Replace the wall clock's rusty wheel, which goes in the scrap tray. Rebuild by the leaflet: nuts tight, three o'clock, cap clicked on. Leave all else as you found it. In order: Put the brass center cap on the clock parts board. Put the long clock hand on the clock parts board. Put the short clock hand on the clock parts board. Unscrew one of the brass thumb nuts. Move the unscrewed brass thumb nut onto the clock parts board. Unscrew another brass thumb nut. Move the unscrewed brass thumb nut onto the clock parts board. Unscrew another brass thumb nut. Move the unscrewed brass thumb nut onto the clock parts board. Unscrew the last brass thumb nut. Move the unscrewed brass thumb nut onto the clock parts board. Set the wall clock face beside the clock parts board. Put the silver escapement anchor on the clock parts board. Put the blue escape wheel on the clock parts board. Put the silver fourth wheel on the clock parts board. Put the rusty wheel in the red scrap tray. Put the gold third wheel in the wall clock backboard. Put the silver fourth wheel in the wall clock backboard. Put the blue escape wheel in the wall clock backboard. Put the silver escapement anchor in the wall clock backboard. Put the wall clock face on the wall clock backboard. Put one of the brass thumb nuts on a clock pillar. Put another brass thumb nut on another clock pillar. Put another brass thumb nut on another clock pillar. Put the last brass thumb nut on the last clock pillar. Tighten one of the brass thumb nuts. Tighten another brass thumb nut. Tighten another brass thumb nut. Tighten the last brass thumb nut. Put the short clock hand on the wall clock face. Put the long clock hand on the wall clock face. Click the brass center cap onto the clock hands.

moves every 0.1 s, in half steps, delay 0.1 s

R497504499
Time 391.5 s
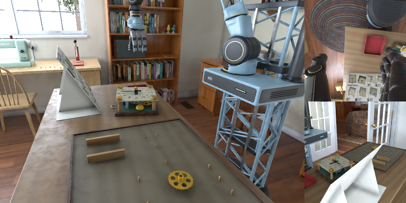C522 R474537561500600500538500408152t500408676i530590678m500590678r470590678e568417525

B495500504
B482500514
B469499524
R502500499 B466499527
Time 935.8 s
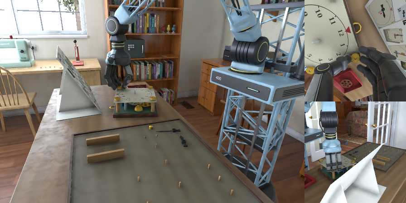C522 R460573485500600500407500537020t500478676i530516677m500522678r470516677e543439448

R494506500500600500500i500499500r500499500
R494506500500600500500
R496506500500602500500e514516457
R496506502500602500500
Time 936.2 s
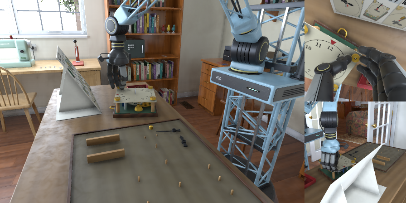C522 R460573485500600499453501588020t500479676i530516677m500522678r470515677e542445438

R496506500502602500500
R496506502502600500500m500493499e510522459
R496506502500598500500
R496506502500596500500e508526462
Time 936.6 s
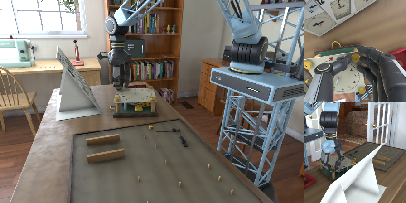C522 R460573485499600500522501598020t500479675i530515677m500522678r470515677e542453428

R496506504500598498500
R496506502500598498500
R498506502500586500500t500502499m500497499e508520470
R498506502500570500500t500499500m500499500
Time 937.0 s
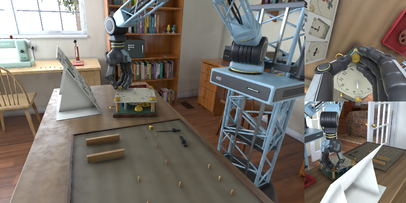C522 R459573485500600499578501562019t500479675i530515677m500522679r470515677e541461420

R498508500500546498500i500501500m500501500r500501500
Rt500499500
R498506502500504500500t500499500i500502500m500501500r500502500
Rt500498500i500503500m500502500r500503500
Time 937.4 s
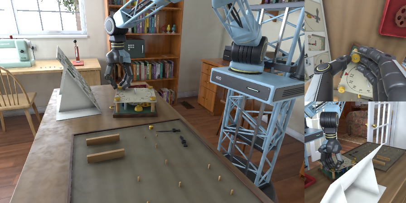C522 R459574485500600499592501539022t500478675i530516677m500524679r470516677e540466416

Rt500494500i500508500m500506499r500508500
Rt500489500i500511501m500509499r500511501
Rt500491500m500509499r500510501
Rt500495500i500506501m500504500
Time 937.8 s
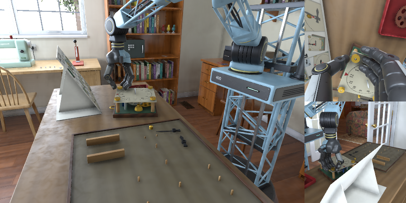C522 R459574485499600499592501539035t500471676i530524678m500530678r470524677e540465416

R498504500t500499500m500499500
Ri500502500m500497500r500502500
Rm500496500
hold
hold
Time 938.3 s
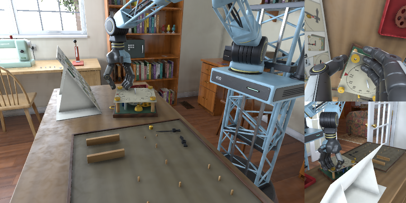C522 R459574485499600499592501539038t500468676i530529678m500530678r470528678e540465417

R498500500500482500500
R498498500500458500500
R498496500502432500500e521452525
R496498500502416500500
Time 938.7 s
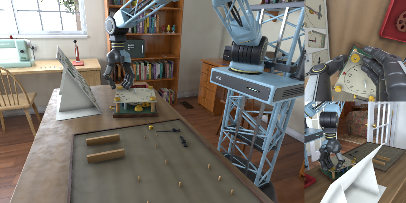C522 R460574485499600499586501551037t500468676i530529678m500529678r470529678e540463418

R496500498500406500500e522442537
R496500500500402500500m500501500
R498502500500402500500
R498502498500400500500e521440547
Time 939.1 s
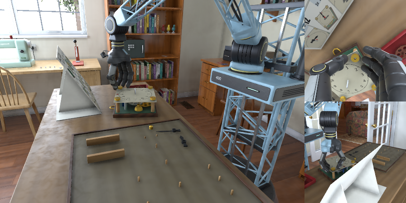C522 R459573485499600499540501592037t500468676i530529678m500529678r470529678e541456425

R498502500500400500500
R496502500500400500500
R496502500500402500500
R498502500500402500500e523448553
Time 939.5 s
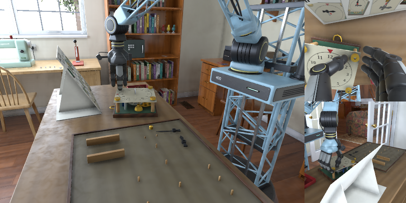C522 R460573485500600499471501596038t500468676i530529678m500529678r470529678e542448434

R498502498502400500500
R498502498502396500500
R496500500500396500500
R498502502500396500500e519454559
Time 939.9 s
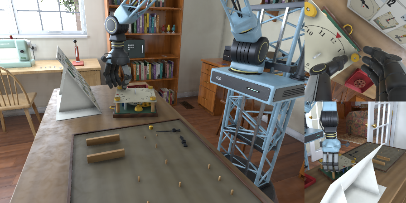C522 R460573485499600500416499554038t500468676i530529678m500529678r470529678e543441443

R498502500500398500500
R498502498500396500500
R496504500500396500500
R496502502500396498500e521466555
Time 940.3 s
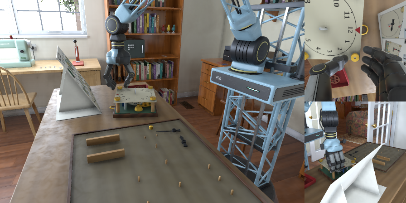C522 R460573485499600500401499484038t500468676i530529678m500529678r470529678e543436453

R498502500500398498500
R498502498500398500500
R498502500500396500500
R498504500500396500500e521472549
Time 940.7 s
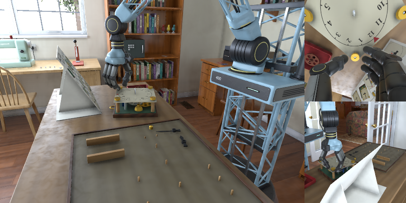C522 R460572485500600500444500417038t500468676i530529678m500529678r470529678e543432466

R496502498500396500500
R498504498500398500500
R498502502500398500500
R498504502500396500500
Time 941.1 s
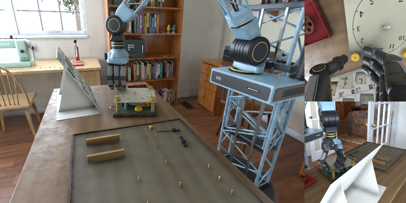C522 R459572485499600500504500400038t500468676i530529678m500529678r470529678e543431472

R496504500500396500500e521478547
R498506498500398500500t500501500i500499500m500499500r500499500
R498508498500406500500t500504500i500495500m500496500r500496500
R498508500500416500500t500508500i500492500m500492500r500492500
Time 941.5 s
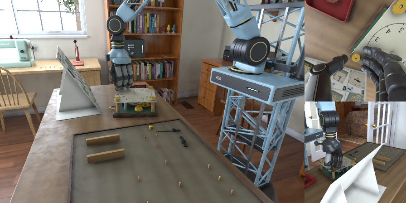C522 R459573485499600500576501435037t500469676i530529678m500529678r470529678e543429482

R498508500500438498500t500511500i500490500m500490500r500490500
R498506498500458498500t500502500i500499500m500499500r500499500
R498504498500478500500t500504498i500499499m500499499r500499499
R496504500t500504498i500499499m500498499r500500499
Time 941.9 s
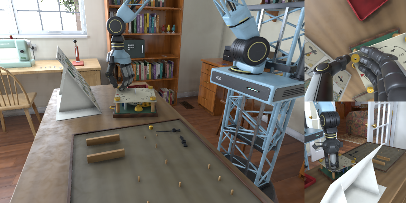C522 R460573485500600500595500468023t500476676i530521678m500523678r470521678e542430486

hold
Rt500505499i500497500m500496500r500497500
Rm500495499
R498504500500504500500
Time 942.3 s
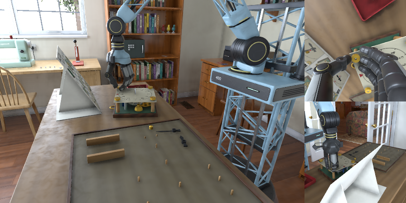C522 R459573485499600500596501471021t500478675i530519677m500523678r470520677e542430486

R498504500500508500500t500504499i500498500m500494499r500498500
R498504500500520500500e522484493
R498504500500540500500t500505499
R498504498500562500500i500499499m500493498r500499500
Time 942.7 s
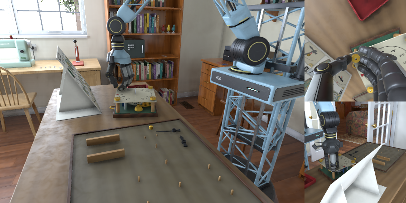C522 R459573485499600500592501462021t500479675i530518677m500523678r470518677e542430485

R498504498500584500500
R498504500500598498500i500499500m500493498r500499500
R498504500500604498500i500499500e520490463
R496506500500604500500
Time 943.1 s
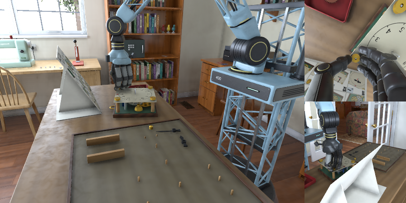C522 R460573485500600500555500416020t500479675i530517677m500523678r470517677e542430479

R496504498500604500500t500505499r500499500
R498504498500606500500
R496504498500606500500m500493498e522494459
R498506498500604500500i500499500
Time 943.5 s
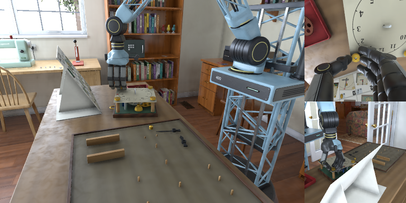C522 R460573485500600500484500401020t500479675i530516677m500523678r470516677e542431471

R496506498500604500500m500492498
R496506500500604500500t500506498m500493498
R496506498500604500500e518498459
R496506498500604500500
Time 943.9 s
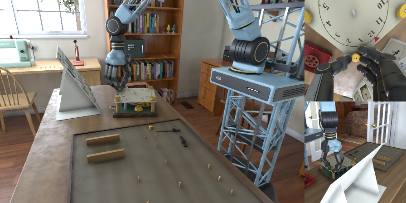C522 R460573485500600500422499437019t500479675i530515677m500522678r470516677e543434462

R496506498500606500500
R494506500500606500500
R494506500500604500500e517506455
R494506498500604500500
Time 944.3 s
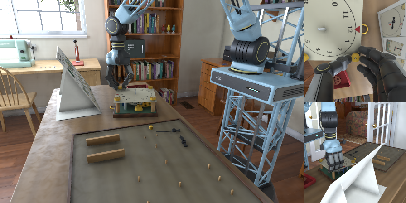C522 R460573485500600499401500515019t500479675i530515677m500521678r470516677e542439449

R494506498500604500500
R494506500500604500500
R494506500500602500500e515514455
R494506500502600500500
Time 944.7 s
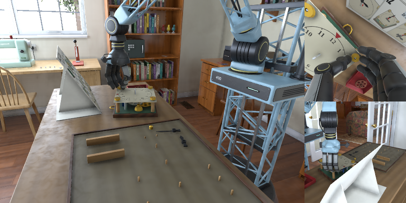C522 R460574485500600499429501571019t500478675i530515677m500521678r470516677e542443442

R494506500502600500500
R494506502500600500500
R496506502500600500500e510522459
R496506502500600500500
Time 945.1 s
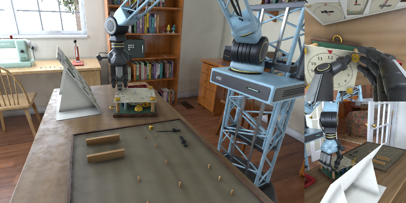C522 R460573485500600499491501600019t500478675i530515677m500522678r470516677e542449432

R496508502502600500500
R498508502500598500500r500499500e508524462
R498508502500590498500e508524464
R498508500500576498500t500502500i500501501m500495499r500501501e510518472
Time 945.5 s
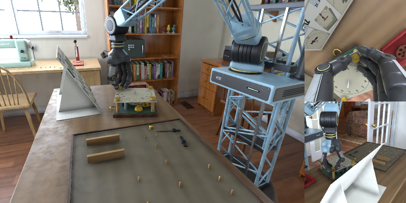C522 R459573485499600499557501582018t500480675i530515677m500522678r470516677e541458423

R498508502500552498500
R498508502500524500500
hold
hold
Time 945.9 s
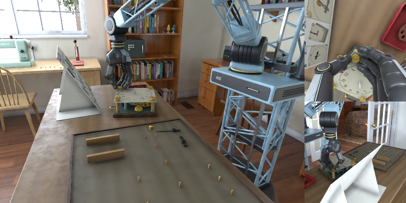C522 R459573485499600499579501561019t500479675i530516678m500522678r470517678e540463419

R498508500500512498500
R498508500500526498500
R498508498500536498500
R500508498500536500500m500496499
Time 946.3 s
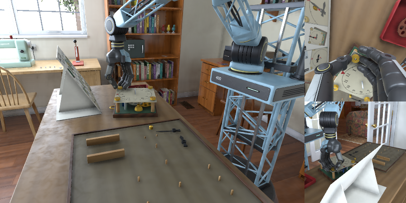C522 R459573486499600499587501549019t500479676i530516678m500522678r470517678e540464418

R498508498500524500500t500501500m500499500
Rt500499500m500499500
Ri500501500m500500499r500501500
Rt500498500i500502500m500500499r500502500
